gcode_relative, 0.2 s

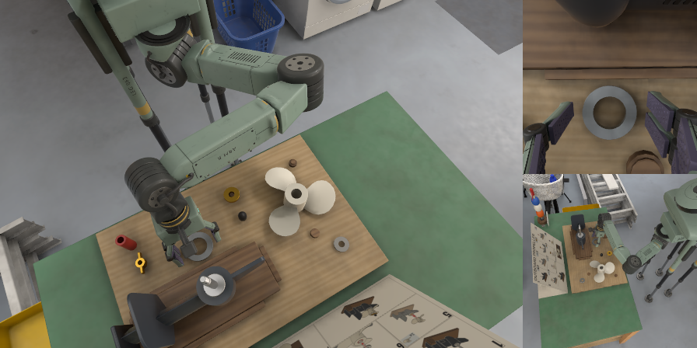R 664 -169 45, 24 -1 -97, -5 -100 0, 84. Base. Camera 863 -102 736, -37 20 -91, 51 86 -2

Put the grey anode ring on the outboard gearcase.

G91 G1 X0.0 Y-0.3 Z-4.6
